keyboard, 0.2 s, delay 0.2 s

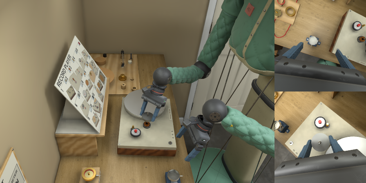R 82 824 856, -29 88 -37, -80 0 60, 57. L 219 781 638, -41 91 -7, -16 0 99, 110. Base. Camera 1790, 2 62 79, 100 -4 0

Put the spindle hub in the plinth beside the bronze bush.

R> a1 f2 x10
